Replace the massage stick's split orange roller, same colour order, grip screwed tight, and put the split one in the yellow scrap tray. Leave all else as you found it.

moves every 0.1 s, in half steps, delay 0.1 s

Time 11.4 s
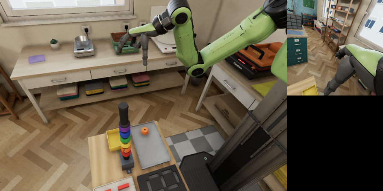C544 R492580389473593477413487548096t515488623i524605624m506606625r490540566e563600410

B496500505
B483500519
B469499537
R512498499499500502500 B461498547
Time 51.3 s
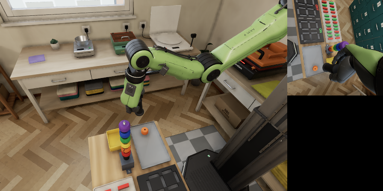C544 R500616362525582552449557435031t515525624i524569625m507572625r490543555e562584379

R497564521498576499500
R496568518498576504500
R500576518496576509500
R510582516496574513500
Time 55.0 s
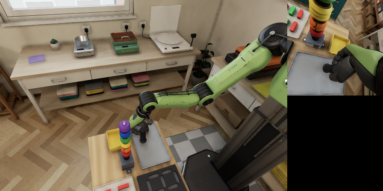C544 R507675368541591505409541504030t515525624i524569625m506571625r490543555e577631392

R502524496502476510500
R504520497502484505500
R501516498t501509498i499494498m500494498
Rt500503500i500498500m500498500
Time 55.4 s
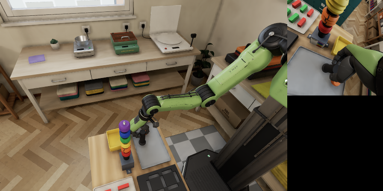C544 R507680368535593512407536489030t514525624i524569625m506571625r490543555e581633392

R500506500500500500500t500499500i500501500m500501500
Rt500498500i500503500m500503500
Rt500497500i500504500m500504500
Rt500496500i500505500m500505500
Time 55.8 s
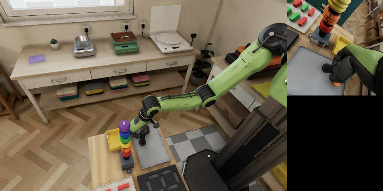C544 R507681368535593512407536489034t514523624i524571625m506573625r490543555e581633392

Rt501492500i500509500m500507500r500498505
Rt501493500r500499505
Rt501495500r500499506
Rr500499505
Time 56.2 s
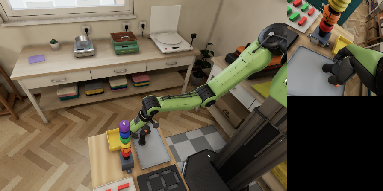C544 R507681368535593512407536489050t515515624i524580625m506580625r490542560e581633392

Rr500499505
hold
hold
R495484478494506504500t500496500i500503500m500503500
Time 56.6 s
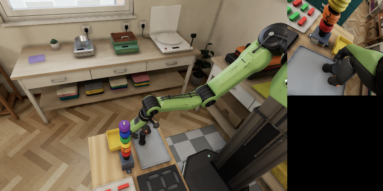C544 R507681368535593512407536489052t515514624i524580625m506580625r490540566e581633392

R492460458487514509500
R483434449480522519500
R475418452474532525500t500499500
R468408466471538528500
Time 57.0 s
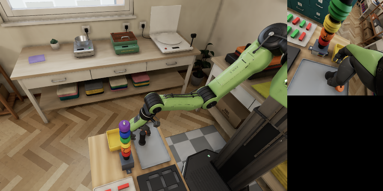C544 R504670359526597497403526497058t515510624i524583625m506583625r490541566e581633390

R462402481468542529500
R466400492465542530500
R474398494461540530500
R482400491460536527500
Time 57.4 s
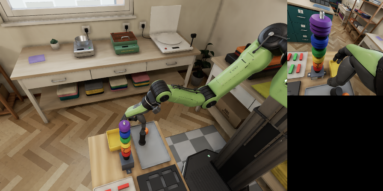C544 R495645354496594465404505527058t515510624i524583625m506583625r490541566e582634392

R490406488463530524500
R493430488471518517500
R494460486484508510500t500503500i500497500m500497500
R488488470491498505500t500505500m500498500
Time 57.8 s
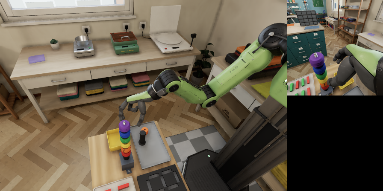C544 R493630352478583449408500540058t515510624i524583625m506583625r490541566e582634393

R485506454497490501500t500503500m500498500
R482516446500488500500t500505500i499497500m500497500
R482514451500488500500t500499500i499500500m500499500
R490510471t500499500
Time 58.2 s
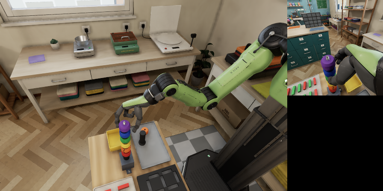C544 R489630342480582446406500534049t515515624i523579625m506579625r490541566e580632387

Ri500501500m500501500
hold
hold
R501504498
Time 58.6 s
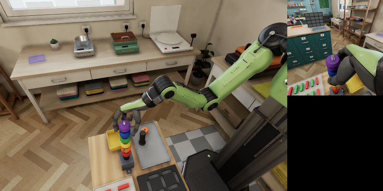C544 R488631340481582446405500533052t515514624i523580625m506580625r490541566e580631384

hold
Rt500505500i501495500m500495500
R499504502
R499506502t500505500i500495500m500495500
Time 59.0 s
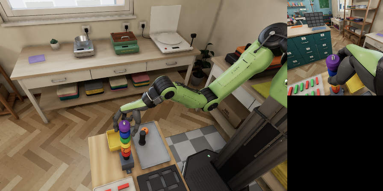C544 R488631340481582446405500533045t515517624i524576625m506576625r490541566e580631384

Rt500504500i500495500m500495500
Rt500504500i500495500m500495500
Rt500504500i500495500m500495500
Rt500503500i500499500m500499500
Rt501508498i499497499m500497498r500500499
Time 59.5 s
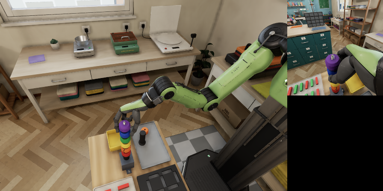C544 R488632340481582446405500533038t515519625i524572626m506572626r490541566e580631385

Rt501514497i499495499m500495498r500500497
R501490498t501514497i499494499m500494498
R501468498t501514497i499492498m500492498r500500497
R500446500503498499500r500500497
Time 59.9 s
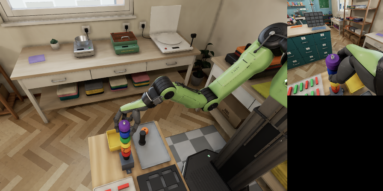C544 R488631340482582446405500533036t515521624i524572625m506572625r490541563e580631384

R500432500
R500424500503498499500i499493499r500500497
R501424498503498499500
R507434499503498499500t501515497r500501497
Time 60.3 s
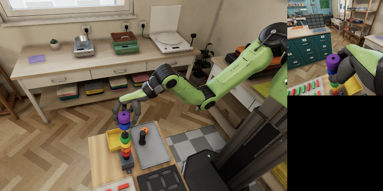C544 R488617340482583447405500532036t515521624i524571625m506571625r490541560e573625382

R517452502
R540474504500496500500
R568494507r500501499
R589514510500494500500
